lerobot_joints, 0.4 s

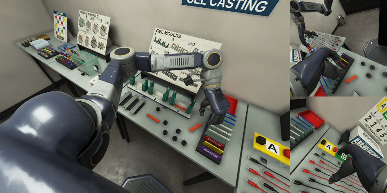R joints 80 66 -63 111 62 -87 17, 451 -359 204, 0 0 -100, 100 0 0, 96, tips 15 -12 123, 21 106 124, 4 106 125, -13 107 122, -28 104 102. L joints 22 90 -85 74 122 -79 -66, 452 -4 191, 0 1 -100, 45 89 1, 24, tips 15 -27 124, 24 -66 125, 7 -66 125, -10 -40 66, -21 -39 59. Torso joints 559. Base. Head 37 49. Camera 93 47 618, 53 40 -75, 60 -80 0
{"right_j1.pos": 80.3, "right_j2.pos": 65.8, "right_j3.pos": -63.4, "right_j4.pos": 111.2, "right_j5.pos": 61.6, "right_j6.pos": -86.9, "right_j7.pos": 17.1, "right_grip.pos": 100, "right_thumb_x.pos": 14.9, "right_thumb_y.pos": -12.0, "right_thumb_z.pos": 123.1, "right_index_x.pos": 21.1, "right_index_y.pos": 105.6, "right_index_z.pos": 124.2, "right_middle_x.pos": 4.0, "right_middle_y.pos": 106.3, "right_middle_z.pos": 125.3, "right_ring_x.pos": -12.5, "right_ring_y.pos": 106.7, "right_ring_z.pos": 121.6, "right_little_x.pos": -28.1, "right_little_y.pos": 104.4, "right_little_z.pos": 102.2, "left_j1.pos": 21.6, "left_j2.pos": 89.6, "left_j3.pos": -85.4, "left_j4.pos": 74.3, "left_j5.pos": 121.7, "left_j6.pos": -78.9, "left_j7.pos": -66.3, "left_grip.pos": 25, "left_thumb_x.pos": 15.1, "left_thumb_y.pos": -27.2, "left_thumb_z.pos": 124.3, "left_index_x.pos": 23.5, "left_index_y.pos": -66.4, "left_index_z.pos": 125.1, "left_middle_x.pos": 6.7, "left_middle_y.pos": -66.3, "left_middle_z.pos": 125.4, "left_ring_x.pos": -9.9, "left_ring_y.pos": -40.2, "left_ring_z.pos": 66.1, "left_little_x.pos": -21.4, "left_little_y.pos": -38.8, "left_little_z.pos": 59.3, "t1.pos": 558.9, "forward.pos": 0.0, "left.pos": 0.0, "turn_left.pos": 0.0, "pan.pos": 37.1, "tilt.pos": 48.7}

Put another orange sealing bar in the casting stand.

{"right_j1.pos": 80.4, "right_j2.pos": 65.7, "right_j3.pos": -63.4, "right_j4.pos": 111.2, "right_j5.pos": 61.6, "right_j6.pos": -86.9, "right_j7.pos": 17.1, "right_grip.pos": 100, "right_thumb_x.pos": 14.9, "right_thumb_y.pos": -12.0, "right_thumb_z.pos": 123.1, "right_index_x.pos": 21.1, "right_index_y.pos": 105.6, "right_index_z.pos": 124.3, "right_middle_x.pos": 3.9, "right_middle_y.pos": 106.3, "right_middle_z.pos": 125.3, "right_ring_x.pos": -12.6, "right_ring_y.pos": 106.7, "right_ring_z.pos": 121.6, "right_little_x.pos": -28.2, "right_little_y.pos": 104.3, "right_little_z.pos": 102.2, "left_j1.pos": 21.6, "left_j2.pos": 89.6, "left_j3.pos": -85.4, "left_j4.pos": 74.3, "left_j5.pos": 121.7, "left_j6.pos": -78.9, "left_j7.pos": -66.2, "left_grip.pos": 25, "left_thumb_x.pos": 15.0, "left_thumb_y.pos": -27.2, "left_thumb_z.pos": 124.3, "left_index_x.pos": 23.5, "left_index_y.pos": -65.7, "left_index_z.pos": 125.1, "left_middle_x.pos": 6.7, "left_middle_y.pos": -65.7, "left_middle_z.pos": 124.9, "left_ring_x.pos": -10.0, "left_ring_y.pos": -40.2, "left_ring_z.pos": 65.5, "left_little_x.pos": -21.0, "left_little_y.pos": -38.9, "left_little_z.pos": 58.6, "t1.pos": 558.9, "forward.pos": -4.6, "left.pos": -0.5, "turn_left.pos": 1.3, "pan.pos": 37.1, "tilt.pos": 48.7}
